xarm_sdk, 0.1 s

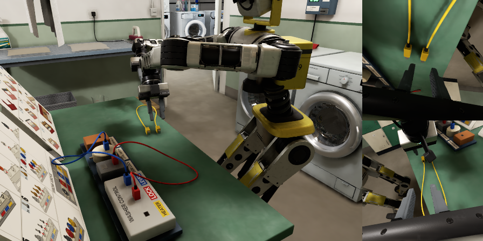R 447 -205 138, -17 80 -58, 98 21 0, 32. L 408 29 61, -12 49 -87, -97 -23 0, 32. Base. Camera 399 952 461, -8 -91 -41, -100 9 -1
right.set_servo_cartesian([447.2, -204.7, 138.0, 179.6, -54.7, 102.4])
right.set_gripper_position(246)
left.set_servo_cartesian([408.1, 28.7, 61.5, 179.9, 30.0, -76.9])
left.set_gripper_position(244)
base.move(0.0, 0.0, 0.0)

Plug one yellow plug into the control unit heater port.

right.set_servo_cartesian([447.2, -204.6, 137.9, 179.6, -54.6, 102.4])
left.set_servo_cartesian([407.9, 28.6, 54.3, 179.9, 29.9, -76.9])
